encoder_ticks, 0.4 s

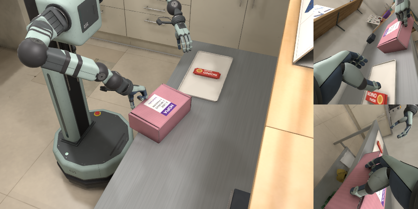R joints 123 59 31 117 16 -4 -118, 465 -216 885, 29 -7 -95, 26 97 0, 45, tips 13 0 105, 13 79 106, 5 36 62, -9 34 55. L joints 118 50 43 112 2 2 -80, 534 112 973, 24 -29 -93, -59 71 -38, 62, tips 13 -2 105, 18 -76 105, 3 -77 105, -11 -77 102. Torso joints 730. Base. Camera 893 -1061 1779, -28 67 -69, 93 38 -1
3451,2714,2403,3383,2228,2008,701,45,13,0,105,13,79,106,5,36,62,-9,34,55,3394,2617,2539,3322,2076,2066,1135,62,13,-2,105,18,-76,105,3,-77,105,-11,-77,102,730,0,0,2048

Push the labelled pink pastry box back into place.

3410,2659,2412,3218,2193,1834,630,35,13,7,106,13,73,107,5,36,58,-9,34,52,3313,2442,2601,3159,2072,2021,1189,62,13,-2,105,18,-77,105,3,-77,105,-11,-77,102,730,0,0,2048
